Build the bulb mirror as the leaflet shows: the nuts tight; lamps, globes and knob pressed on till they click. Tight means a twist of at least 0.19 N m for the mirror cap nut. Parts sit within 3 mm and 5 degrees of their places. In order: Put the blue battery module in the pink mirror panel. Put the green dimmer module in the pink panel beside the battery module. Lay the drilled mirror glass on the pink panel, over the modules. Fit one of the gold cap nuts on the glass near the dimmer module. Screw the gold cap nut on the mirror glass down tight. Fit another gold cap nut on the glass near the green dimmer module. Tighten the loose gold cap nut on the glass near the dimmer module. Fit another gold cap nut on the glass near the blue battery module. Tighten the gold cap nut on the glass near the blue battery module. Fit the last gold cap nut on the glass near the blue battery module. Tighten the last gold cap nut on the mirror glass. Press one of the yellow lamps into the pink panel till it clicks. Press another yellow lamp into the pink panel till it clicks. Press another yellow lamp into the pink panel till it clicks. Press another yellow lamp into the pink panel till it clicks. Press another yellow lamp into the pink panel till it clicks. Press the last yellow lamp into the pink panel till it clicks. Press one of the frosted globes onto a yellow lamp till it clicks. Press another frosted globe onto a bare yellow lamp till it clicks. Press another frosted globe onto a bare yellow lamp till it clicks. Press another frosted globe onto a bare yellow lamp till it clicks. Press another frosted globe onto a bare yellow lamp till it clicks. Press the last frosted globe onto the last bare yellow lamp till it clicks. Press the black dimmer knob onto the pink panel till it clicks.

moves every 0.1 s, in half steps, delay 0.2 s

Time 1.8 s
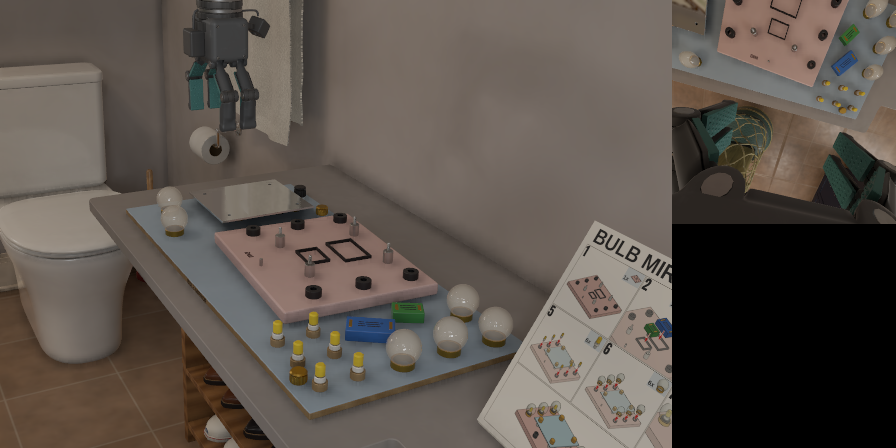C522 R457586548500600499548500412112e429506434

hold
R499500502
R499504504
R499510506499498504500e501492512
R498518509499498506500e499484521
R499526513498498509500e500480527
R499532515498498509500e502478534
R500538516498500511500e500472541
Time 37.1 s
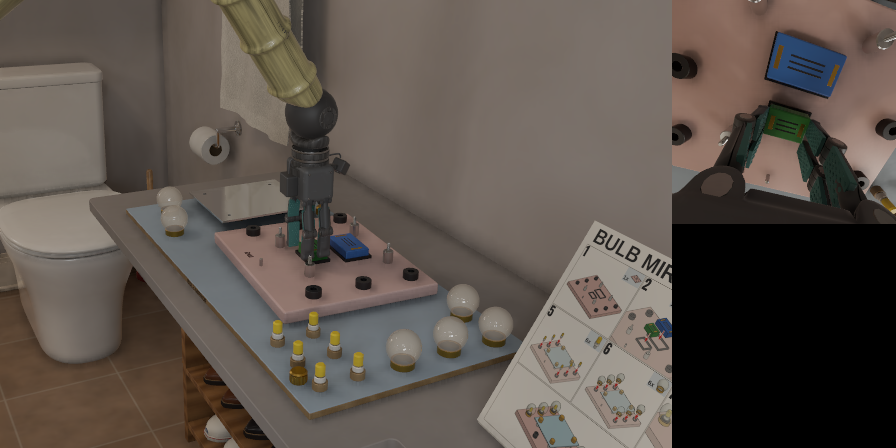C522 R489650587500600500544500410049e431500536

R503502503
hold
R501502504
R499502504
hold
R497502503
R496502501
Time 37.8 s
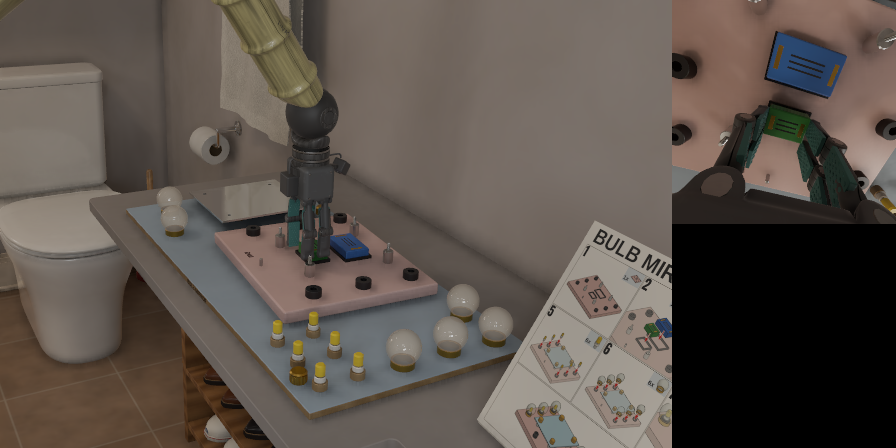C522 R489650587500600499544499410049e431500536

hold
R498502499
hold
R498502499
R500502498
hold
R501502498
R502502500
R500502500
R500504500
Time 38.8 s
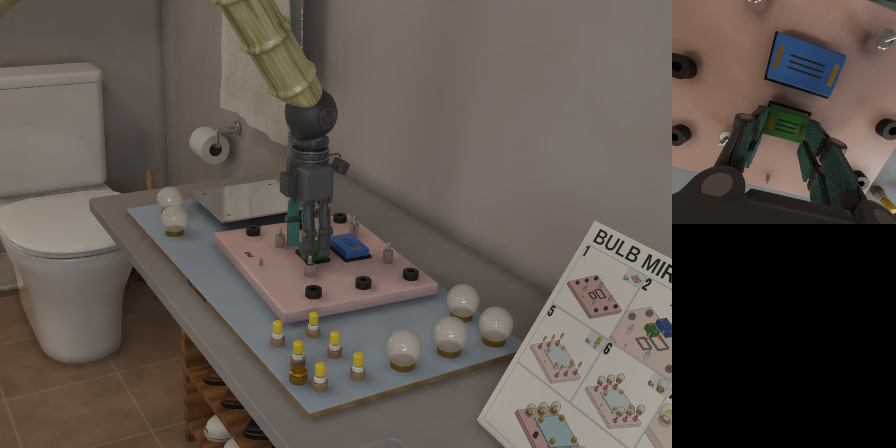C522 R489650587500600500544500410049e431500536

hold
R500506500
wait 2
R500512500
R500518500
R500526500
R500530500
hold
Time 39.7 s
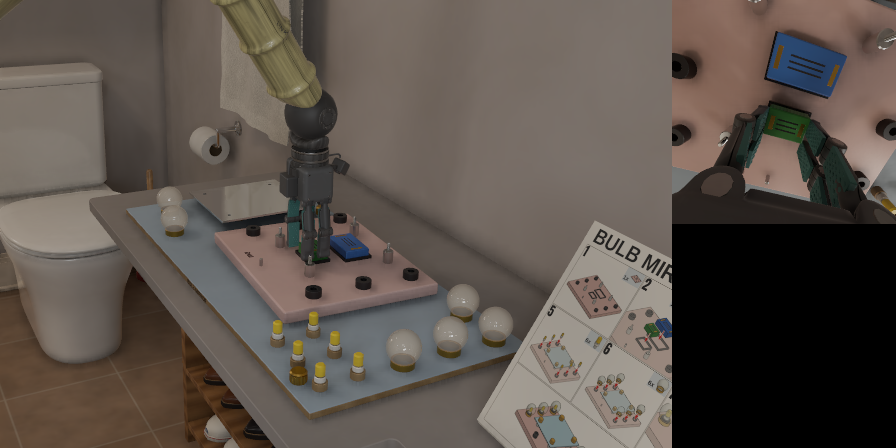C522 R489651587501600500544500410049e432500537

R500524500
R500512500
R500498500
R500496500
hold
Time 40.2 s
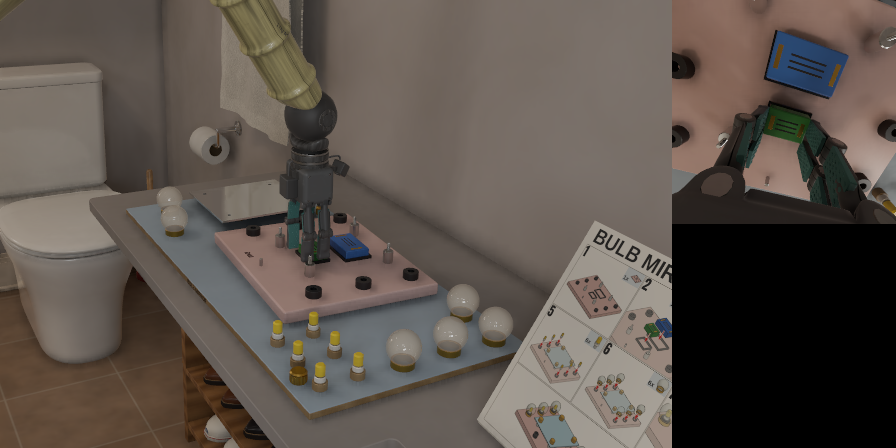C522 R489651587500600500544500410049e431500537

hold
R500496500500500500513
hold
hold
hold
R500490500
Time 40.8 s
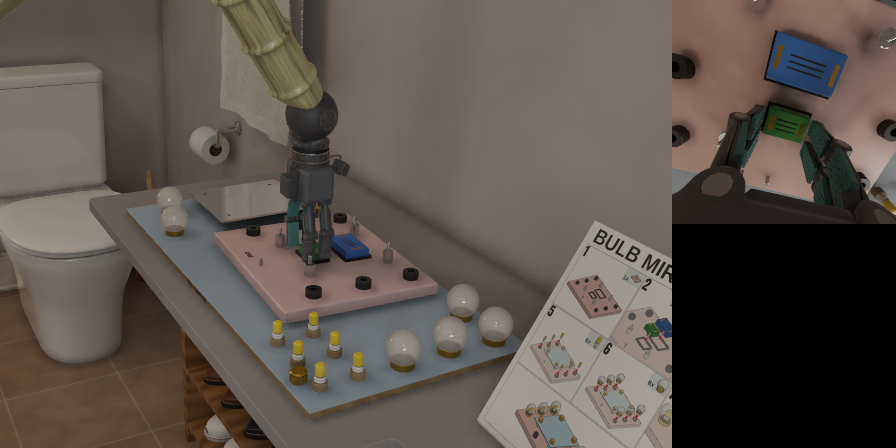C522 R489651587500600500544500410062e431500537

R500472500
R498450500e485476481
R498432500e477466475
R500422500e471462474
R500424500e472464478
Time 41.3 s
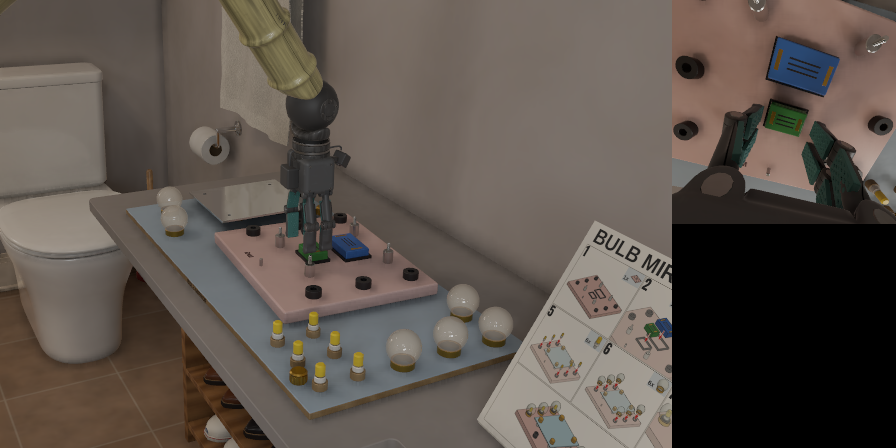C522 R489643587500600500544500410062e428495533

R498438500e477472483
R500456502e485480487
R500476502e492490494
R500490500e497496497
hold
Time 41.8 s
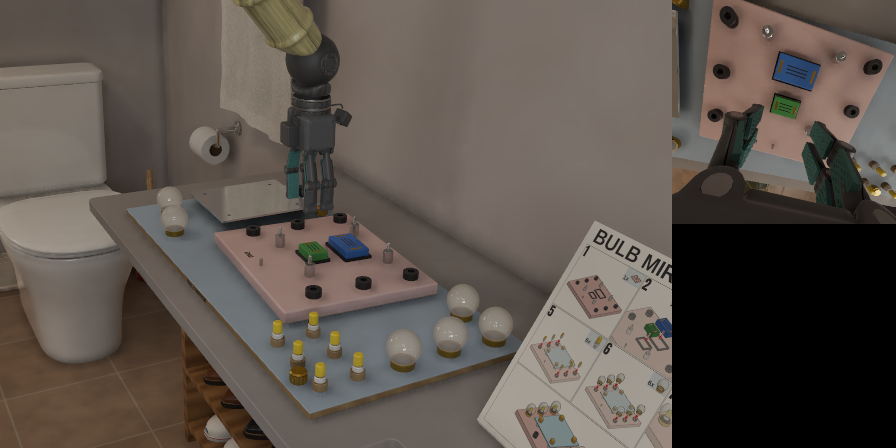C522 R489627587500600500544500410062e422488528

hold
hold
B500500503
B500500511
B500500524
R499500504 B500500537
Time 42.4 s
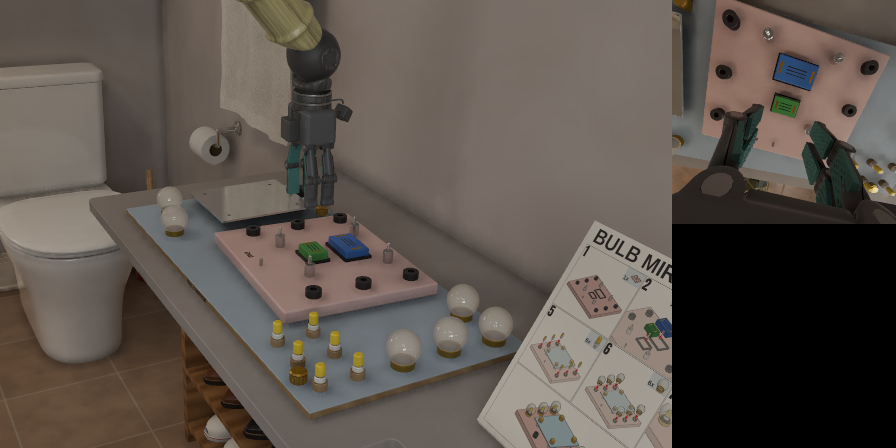C522 R489626588500600500544500410062e422487530

R498500507 B500500548
B500500557
R499500502 B500500565
R499500502 B500500572
B500500577
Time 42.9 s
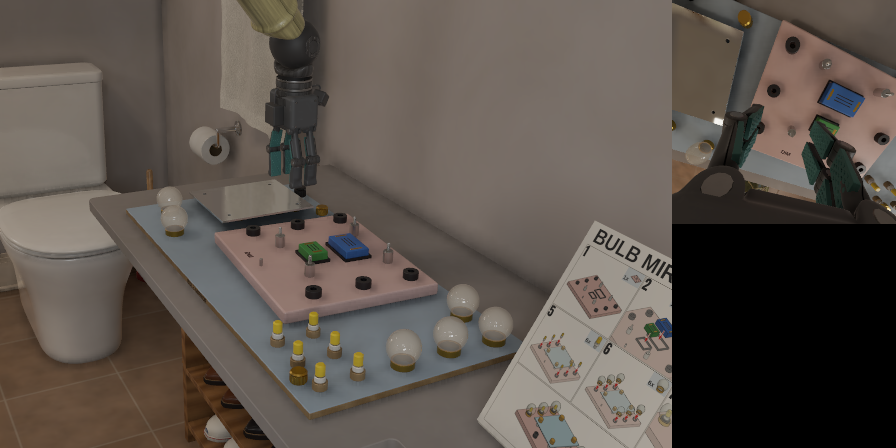C522 R477626620500600500558500419062e421488553

B500500578
B500500577
B500500575
B500500571
B500500564
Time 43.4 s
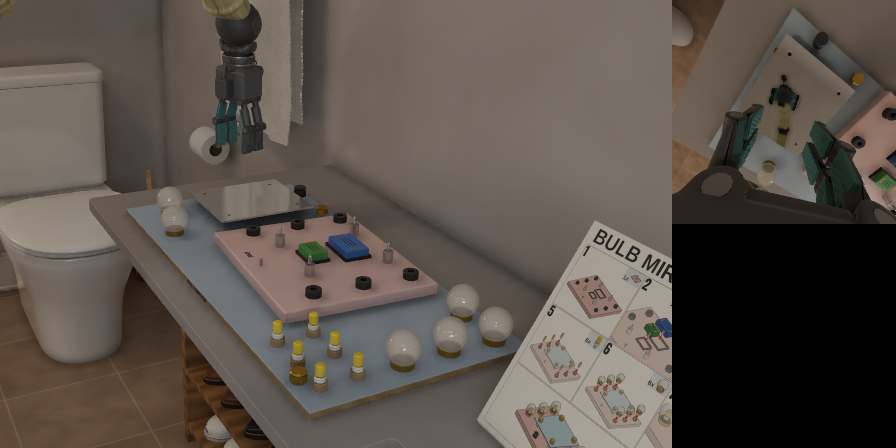C522 R445626666500600499579500439062e409488587

B500500554
B500500545
R501498498 B500500534
R501500498 B500500522
hold
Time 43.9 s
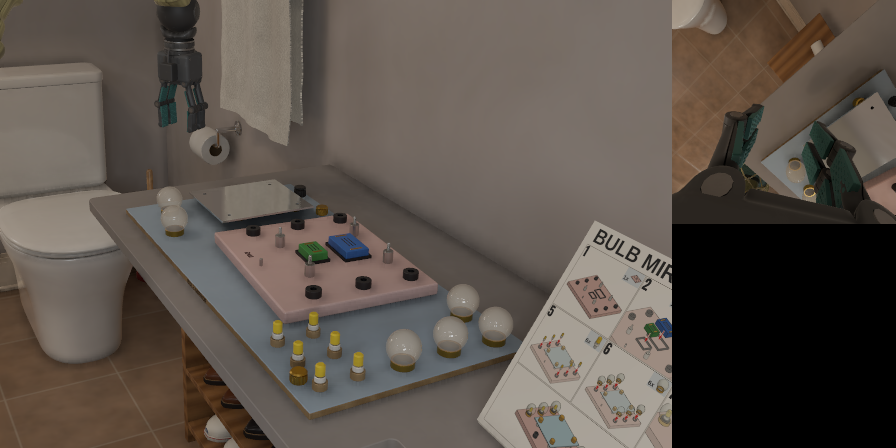C522 R413626694500600499590499456062e397488607

R503500497
hold
hold
hold
hold
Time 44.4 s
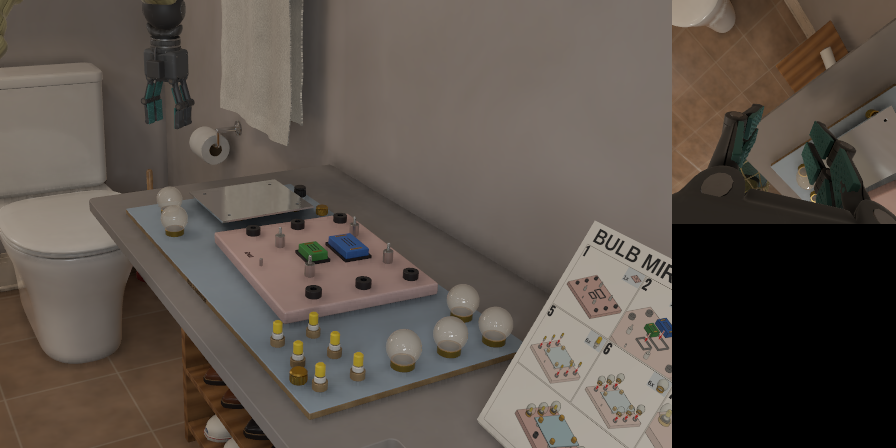C522 R410627696500600500591500459062e396488608

R504502499498500499500
R514508497493502498500
R527514493488504495500e496516519
R540520488481506490500e493524530
R556524485476510485500e489534542
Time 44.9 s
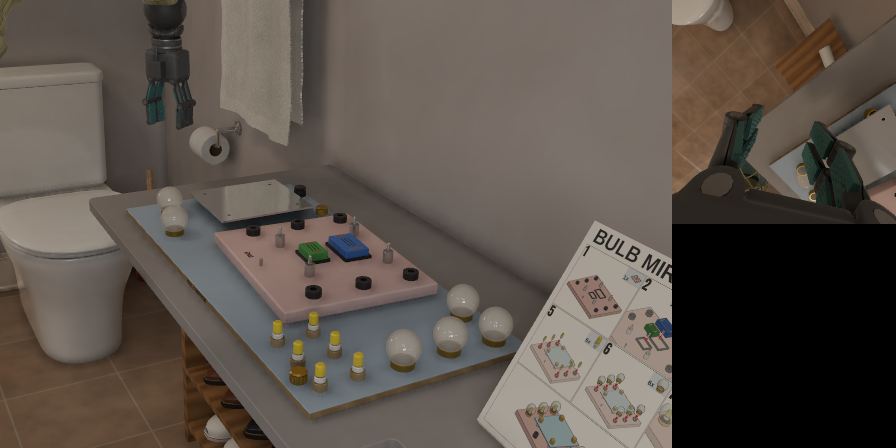C522 R412628696501600496591497458062e396489610

R565526480471512480500e485542551
R573524478465512475500e482552556
R579518477460514470500e478560563
R581510477459518467500e475568566
R577500479458518463500e471572567
